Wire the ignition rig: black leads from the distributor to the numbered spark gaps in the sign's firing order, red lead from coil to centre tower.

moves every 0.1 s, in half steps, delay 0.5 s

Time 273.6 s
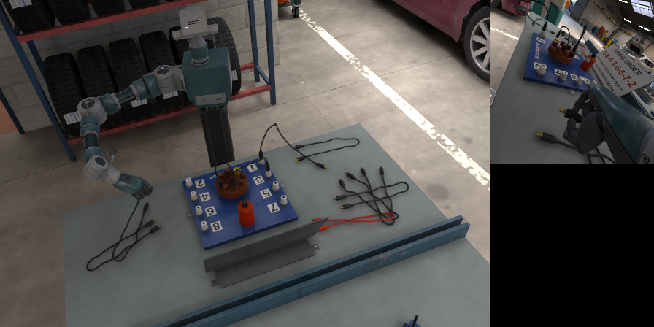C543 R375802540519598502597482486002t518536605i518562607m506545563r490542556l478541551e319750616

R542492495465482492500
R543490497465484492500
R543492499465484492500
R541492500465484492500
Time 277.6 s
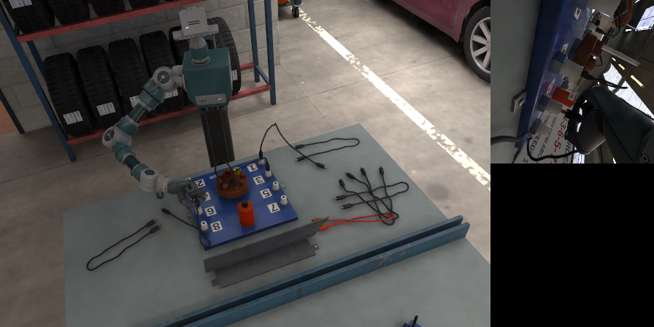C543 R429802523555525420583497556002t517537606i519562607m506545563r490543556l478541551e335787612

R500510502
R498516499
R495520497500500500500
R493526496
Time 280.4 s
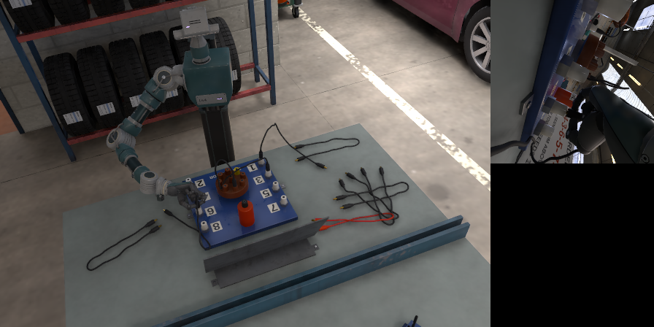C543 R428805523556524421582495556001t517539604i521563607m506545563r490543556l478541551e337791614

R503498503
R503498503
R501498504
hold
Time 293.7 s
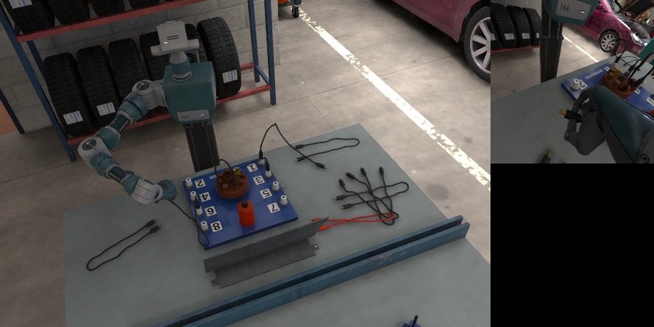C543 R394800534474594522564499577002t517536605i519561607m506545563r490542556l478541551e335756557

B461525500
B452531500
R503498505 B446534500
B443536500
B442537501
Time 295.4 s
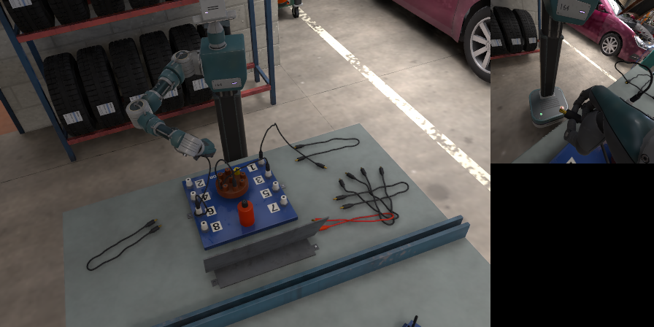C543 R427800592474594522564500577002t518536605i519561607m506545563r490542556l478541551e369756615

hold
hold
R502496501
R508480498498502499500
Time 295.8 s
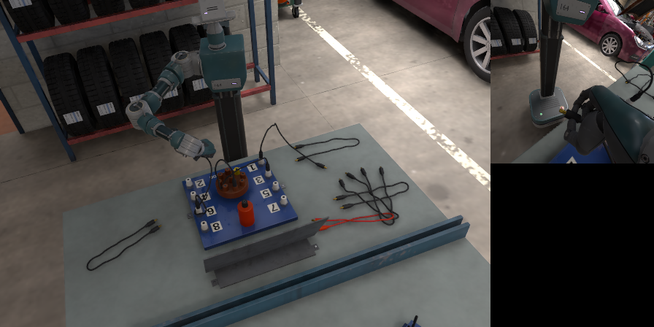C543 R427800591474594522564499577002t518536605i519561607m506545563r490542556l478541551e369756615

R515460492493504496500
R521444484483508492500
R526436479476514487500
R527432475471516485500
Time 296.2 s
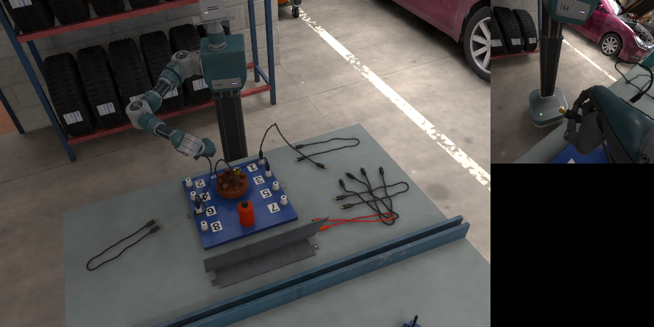C543 R427800592474594522564500577002t518536605i519561607m506545563r490542556l478541551e369756615

R525434475469516483500e480468509
R520440474468516481500e476472512
R518448475468516481500e475480515
R516456475468514479500e471486518
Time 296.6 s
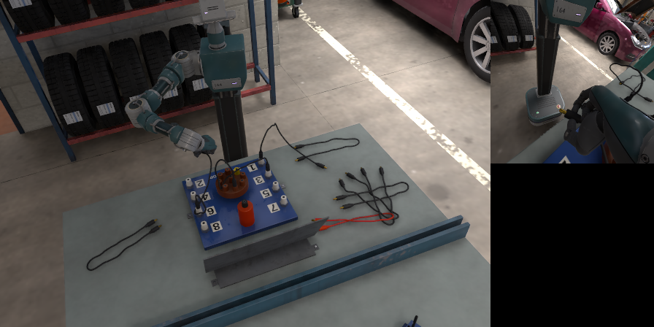C543 R429794590477596518566502575002t518536605i519561607m506545563r490542556l478541551e368754615

R514462476468514479500
R513468476468514479500
R511472477468512479500
R510480481468512479500
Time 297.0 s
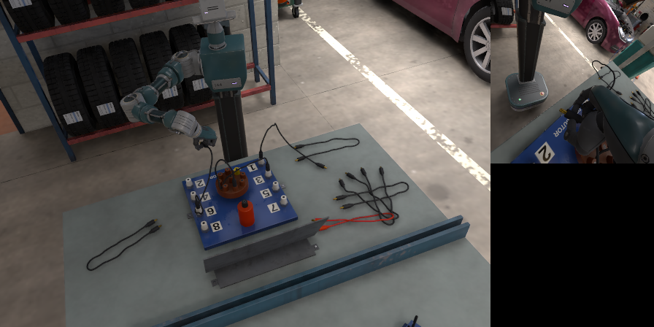C543 R434781583489599500575508566002t518536605i519561607m506545563r490542556l478541551e365747616

R508484482468512479500
R508490483468510479500
R509496485467510477500
R507504488467510477500
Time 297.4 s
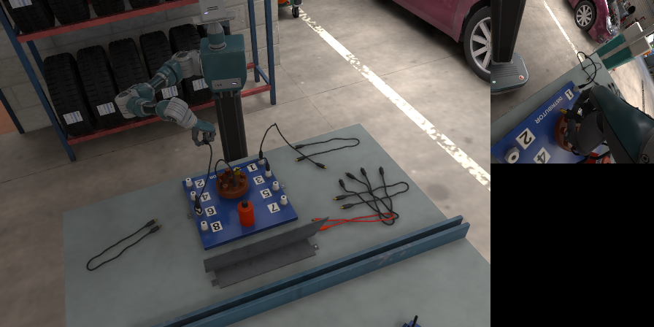C543 R437773577502598478582511556002t518536605i519561607m506545563r490542556l478541551e359745620

R506510490467510477500
R508516490466508480500
R509520487466506480500
R513524484466506480500e474532536
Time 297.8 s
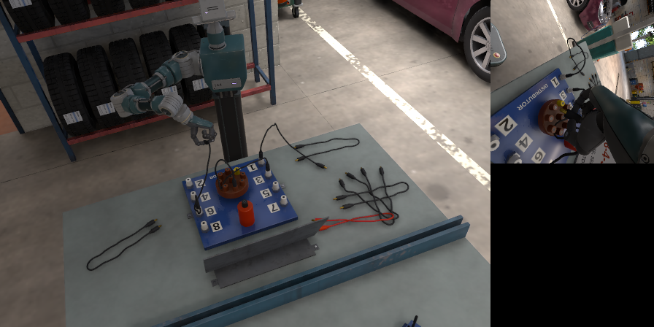C543 R439769572512590457588510546002t518536605i519561607m506545563r490542556l478541551e353747625

R516530481465506478500e479532532
R523534476465504478500
R531538467466502480500
R540542453466502480500
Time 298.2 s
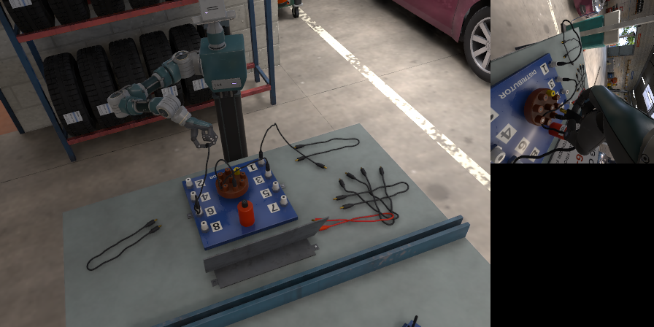C543 R440771568521575437592506538002t518536605i519561607m506545563r490542556l478541551e346753632

R547546441466502482500
R545544435474502486500
R540538436481500490500
R530528449t503515492i502485491r500501500
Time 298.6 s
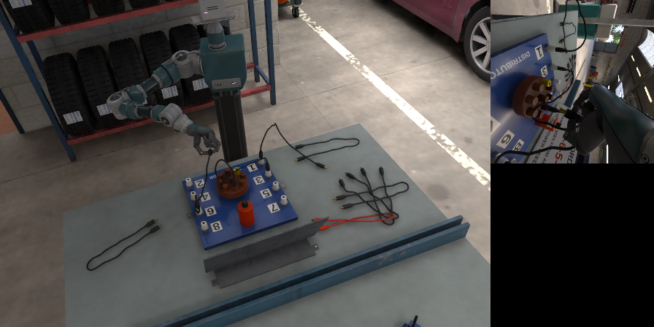C543 R443776563527555421594501533002t518536605i519561607m506545563r490542556l478541551e343760637

R522522464
R512510482
hold
hold
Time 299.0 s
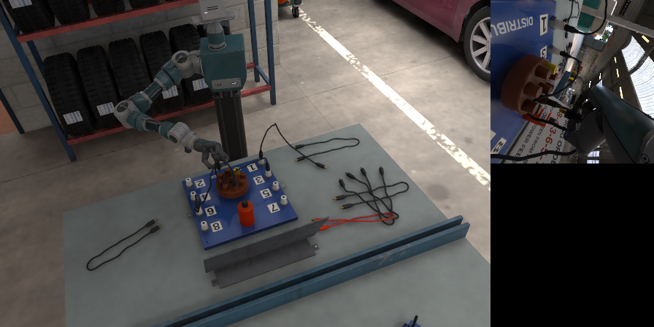C543 R451784551531533411595496532002t518536605i519561607m506545563r490542556l478541551e349770634

hold
hold
hold
hold
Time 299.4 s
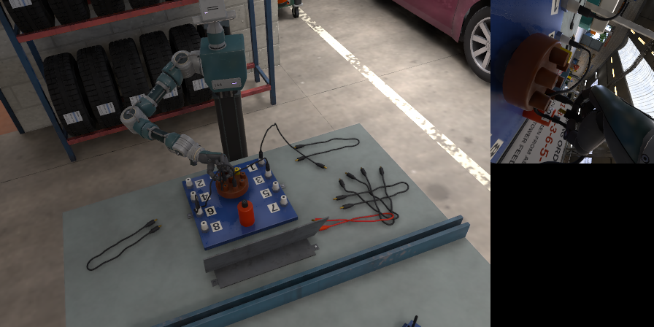C543 R455789542532529410595495532002t519536605i520561607m506545563r490543556l478541551e355774630

R502496501
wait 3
R503506503499496504500
R503514505500492506500e502502500
R503518505500490508500
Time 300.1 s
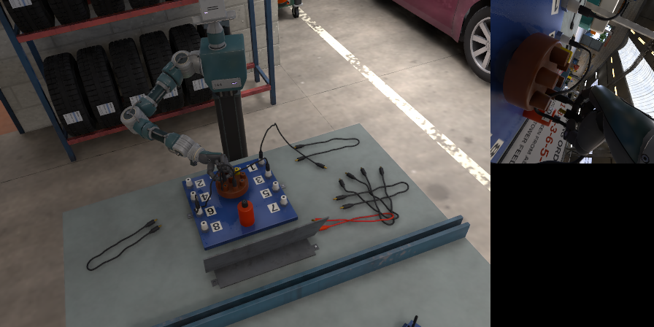C543 R455788542532529410595496532002t519536605i520561607m506545563r490543556l478541551e355774630

R503516505500492506500
R503514503499494504500
R503512503
R502510501t501516491i501484492
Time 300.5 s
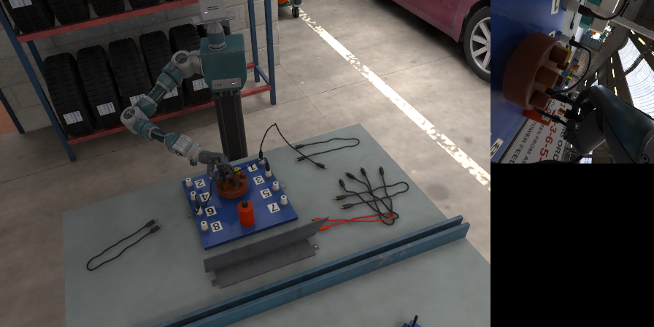C543 R455789542533529410594496533002t519536605i520561607m506545563r490543556l478541551e355774630

R503510503
hold
hold
hold
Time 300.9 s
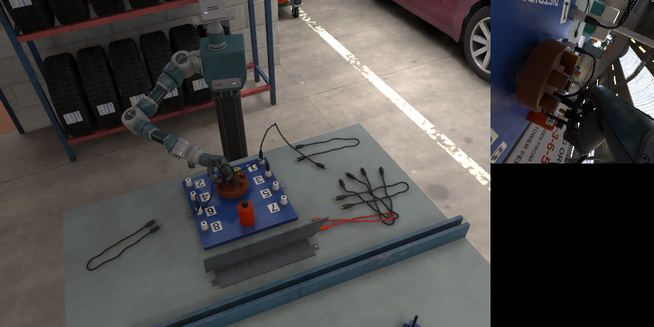C543 R455792542537531412592500538002t519536605i520561607m506545563r490543556l478541551e356776630

R499506502
R497510503
R494516501
R491522498
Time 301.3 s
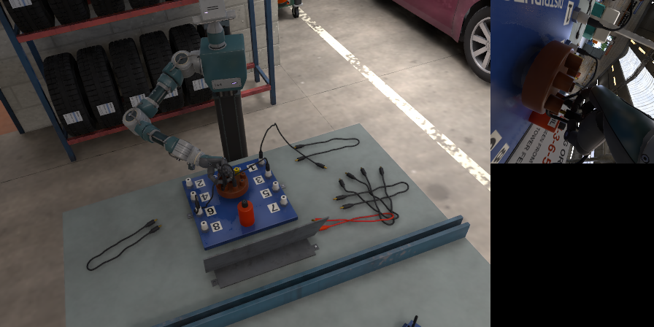C543 R455794542537530412592500539002t518536605i521561607m506545563r490543556l478541551e356777630

R489526499
R489530499
R494532500
R498524499
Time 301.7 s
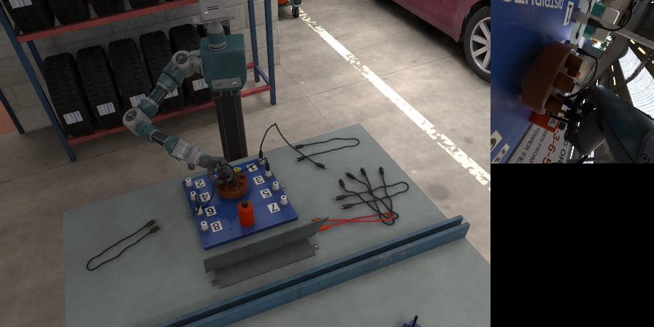C543 R455794543537530412592500539002t517536605i521561607m506545563r490543556l478541551e356777630

R497524497
R495524495
R493522498
R494522500
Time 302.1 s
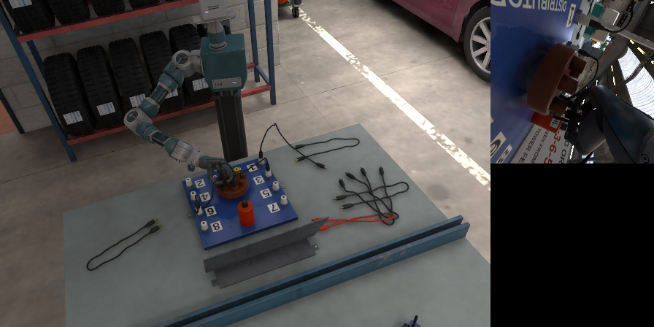C543 R454796543537530412592500539002t517536605i520561608m506545563r490543556l478541551e357780631

hold
hold
R490522501
R488522503
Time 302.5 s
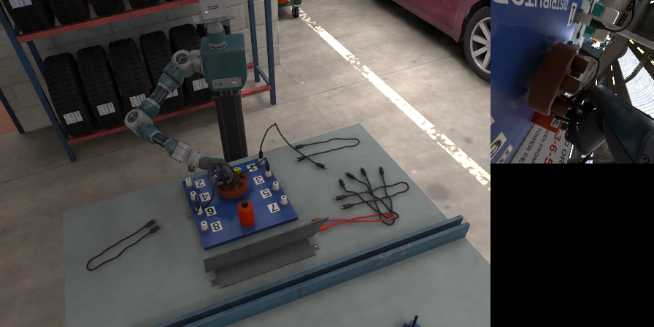C543 R455796542537530412592499539001t516537605i520561608m506545563r490543556l478541551e357780631

R492524502
R496526499
R495526497
R493526496
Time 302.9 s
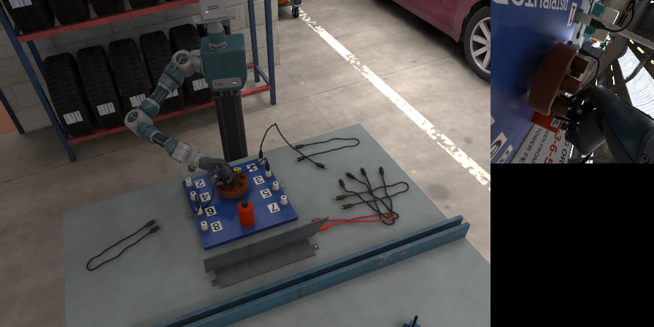C543 R455796542537530412592499539001t516537605i520561608m506545563r490543556l478541551e357780631

hold
R491524498
R492524500
hold
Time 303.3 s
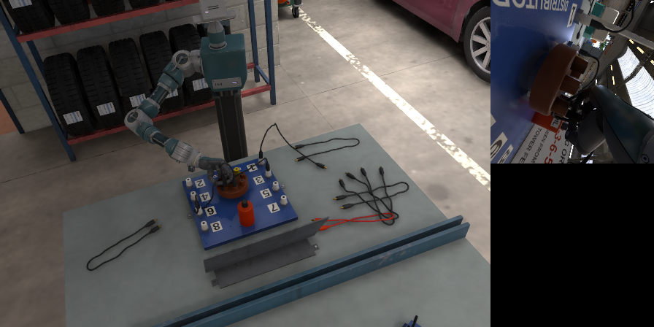C543 R454796543537530412592499539001t516537604i520562608m506545563r490543556l478541551e357780632

hold
R490524501
R488524501
R492526500
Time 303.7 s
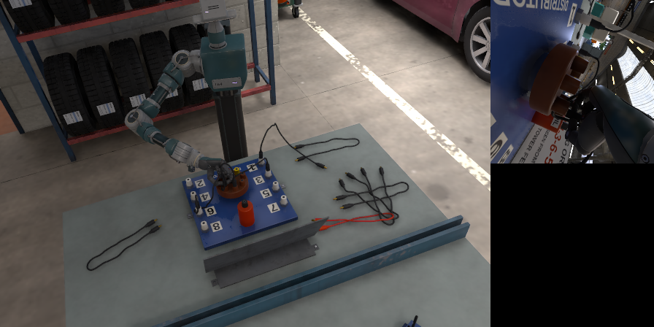C543 R454796542537530412592499539001t517537604i520562608m506545563r490543556l478541551e357781632

R496528499
R495528497
R491528496
hold
R491522498
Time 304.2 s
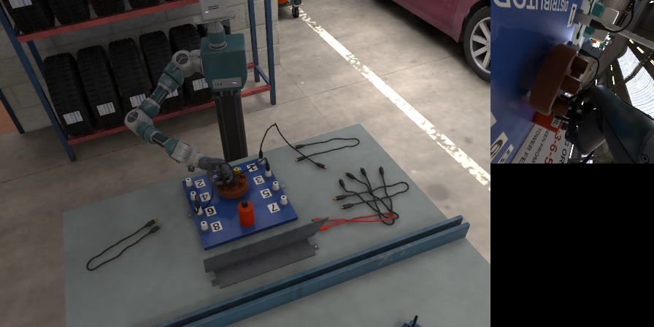C543 R454796543537530412592499539001t517538604i520562608m506545563r490543556l478541551e357781632

R492522500
hold
hold
R499510502
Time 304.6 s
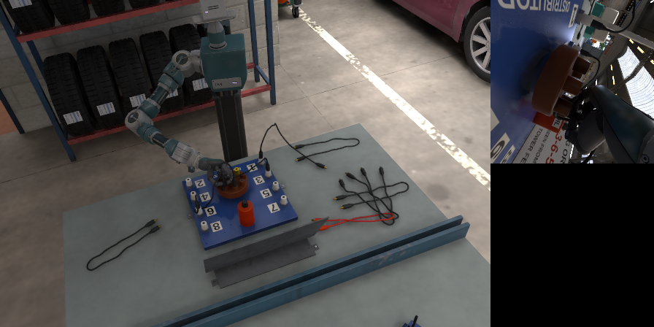C543 R454797542537530412592499539001t517538604i520562608m506545563r490543556l478541551e357781632

R503500503e495484495
R505498505
R503498505
hold
R501498504
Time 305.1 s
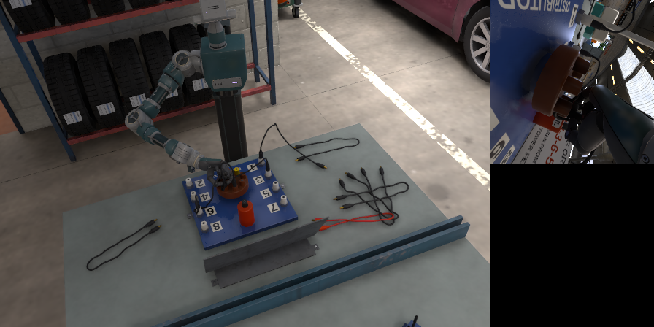C543 R454797543537530412592499539001t517538604i520563608m506545563r490543556l478541551e357781632

hold
hold
R501500504
R501502504i501483490
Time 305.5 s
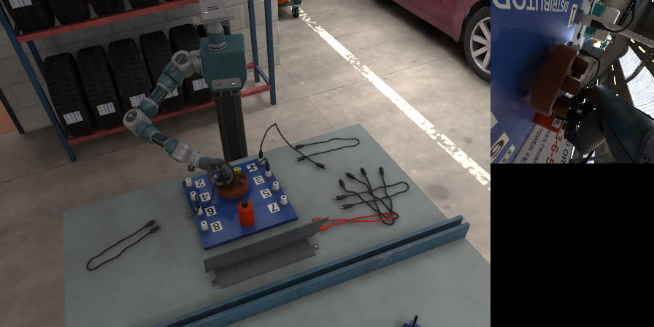C543 R454797543537531412592500538001t518537605i521562608m506545563r490543556l478541551e356779631

Rt500509495i500487492m500499502r500500502l500500501
R503500503t499499500i499496497m500500506r500499504l500499503
R503498503500500500500t500493501i500504500m500497509r500499506l500499505
Rt500491502i499506500m500499509r500499504l501499504
Rt500491502i499506500
R502498501t500495501i499505500r500500502l500500502
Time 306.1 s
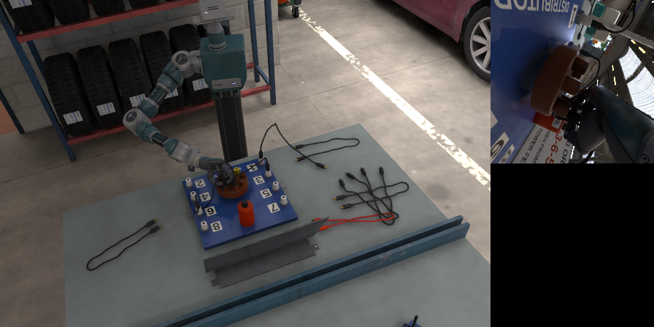C543 R454797543537531412592500539001t518537605i518562608m506545563r490543556l478541551e356779631

Rm500501502r500500502l500500502
Rm500501502r500500502
Rt500501500m500501503r500500502l501500501
R503498505l501500501
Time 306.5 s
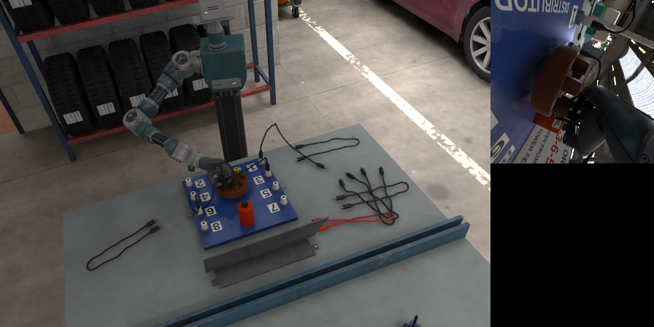C543 R454797543537531412592500539010t517529606i517565608m506543572r490541562l478540556e356779631

R495492522i500499500r500499501
R483484539m499501502r500499501l500499501
R464474554m499500500
R455468559m500500499
R457472548i500499500e453474541
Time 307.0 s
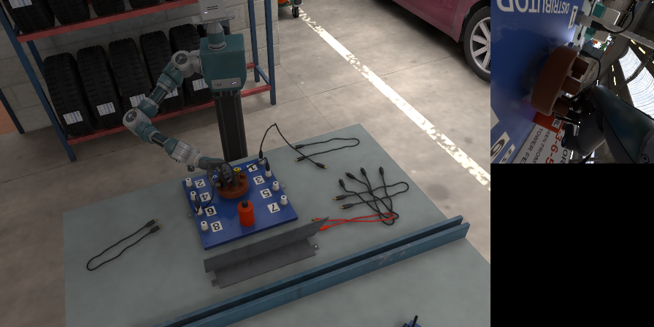C543 R454797543537531412592500539014t517526607i517569608m507543573r490541564l478540558e356779631

R469480533
R483490515
hold
hold
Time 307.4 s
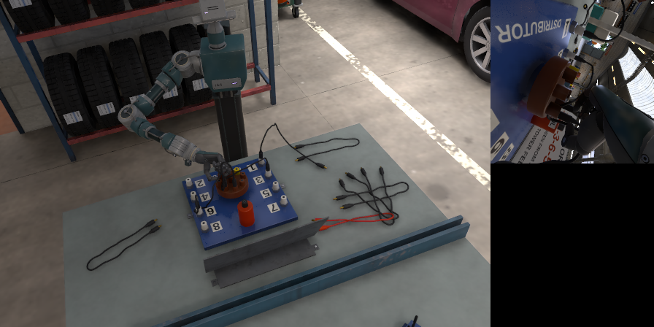C543 R449793551537531412592500539014t517527607i517568608m506544576r490540566l478539559e350776635

hold
R503498503
R503496503
R503488503e500490500
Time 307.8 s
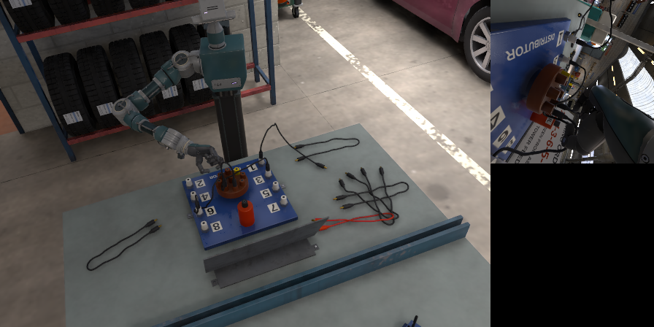C543 R443790556537531412592500539013t517527607i517567608m506544575r490540566l478539559e343772642

R503476503e500478500
R503460503e500466500
R503452503e500460500
R502446501e500456500
R502452501e500456500
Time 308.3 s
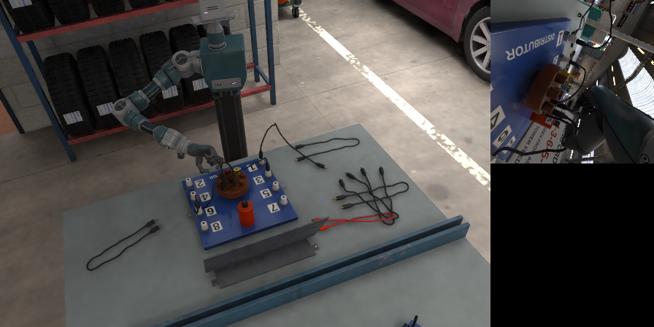C543 R443790556537531412592500539013t517527607i517567608m506544575r490540566l478539559e343772642

R505456503e500460500
R505460503e500464502
R503458503e500462502
R503456503e500458502
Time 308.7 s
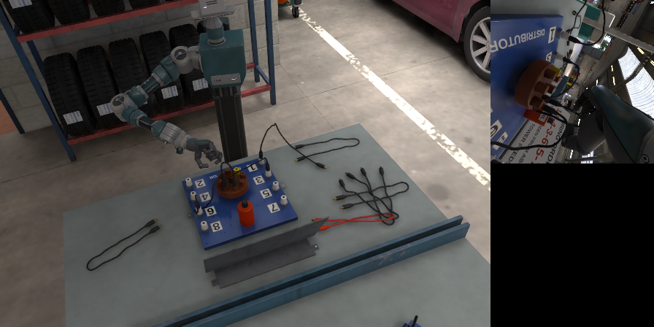C543 R443782556537531412592500539013t517527607i517567608m506544575r490540566l478539559e343765642

R503454503e500456502
R503450503e500454500
R503454503e500458500
R502458501e500462502
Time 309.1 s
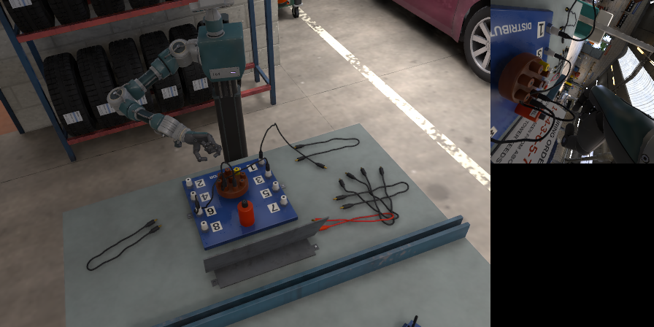C543 R443773556537531412592500539013t517527607i517567608m506544575r490540566l478539559e343756642

R503458503e500460502
R503454503e500456502
R503452503e500454500
R503452503e500458500
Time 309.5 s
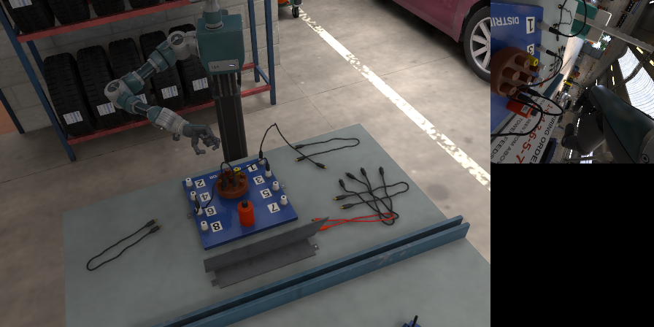C543 R443763556537531412592500539013t517527607i517567608m506544575r490540566l478539559e343747642

R503458503e500462502
R505466503e502464501
R505476503e502472501
R505486503e500486502
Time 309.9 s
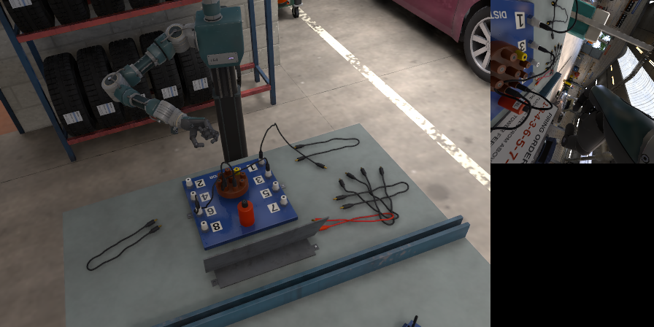C543 R443755556537531412592500539013t517527607i517567608m506544575r490540566l478539559e343738642

hold
hold
hold
B503503506
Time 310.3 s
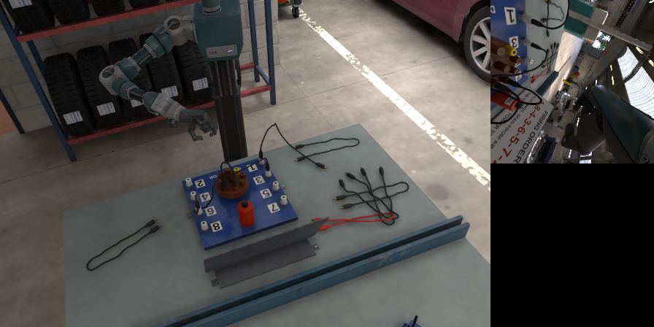C543 R443747556537531412592500539013t517527607i517567608m506544575r490540566l478539559e343730642

B509511519
R504498501 B516522537
B522533553
B527540565
B530545572
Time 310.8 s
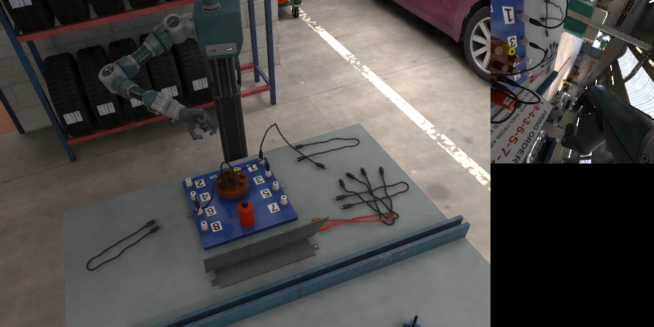C543 R443746556537531412592500539013t517527607i517567608m506544575r490540566l478539559e343728642

B532547576
B531547576
B529544572
B525539563
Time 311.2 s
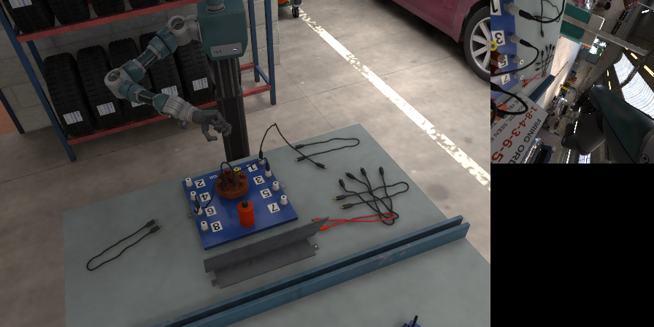C543 R463746551544530416588500547013t517527607i517567608m506544575r490540566l478539559e357728628

B521531551
B515522536
B508511519
B505505510
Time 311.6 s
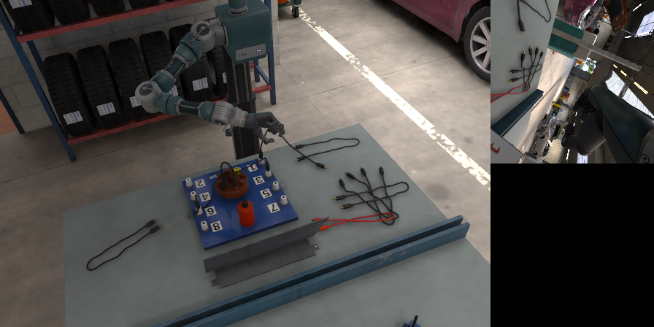C543 R515746546561531427577500564013t517527607i517567608m506544575r490540566l478539559e394728600

B510505515
B521511531
B532519549
B541526564
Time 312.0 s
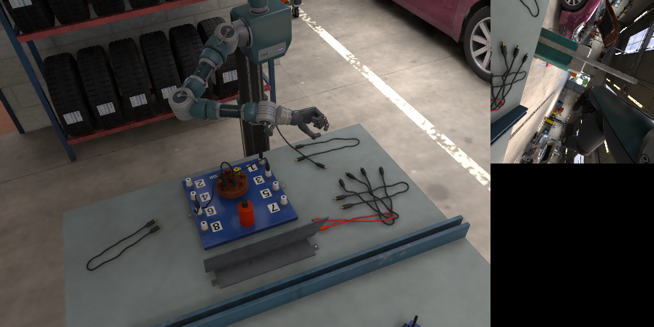C543 R553746551571531437566501575013t517527607i517567608m506544575r490540566l478539559e424728585

B547530573
B549532577
B549531576
B545529571
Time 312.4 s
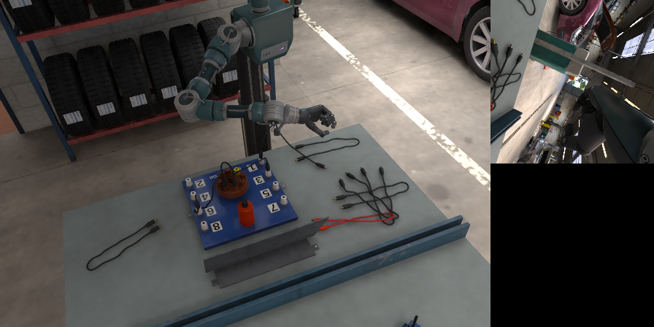C543 R561745552574530440563500578013t517527607i517567608m506544575r490540566l478539559e434728580

B540525563
B532520551
B523514537
B512507519
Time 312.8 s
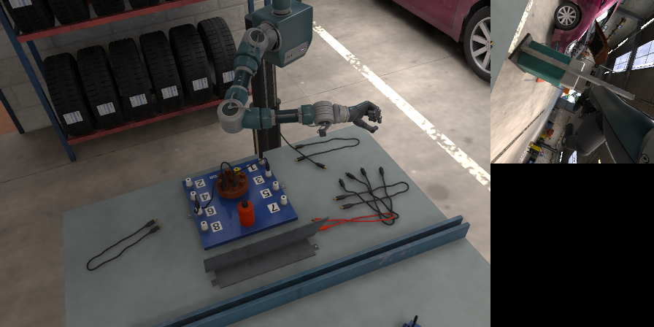C543 R608746557584531456546500589013t517527607i517567608m506544575r490540566l478539559e475728560

hold
hold
hold
hold
